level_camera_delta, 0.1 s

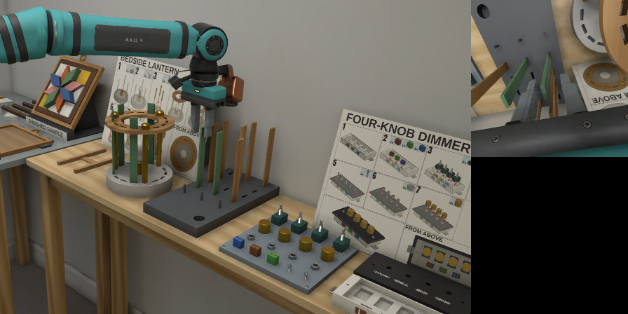R -56 433 1288, 0 100 0, -78 0 63, 32. Camera 619, 3 36 93, 100 -7 0

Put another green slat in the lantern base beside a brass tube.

R500500500500500500468
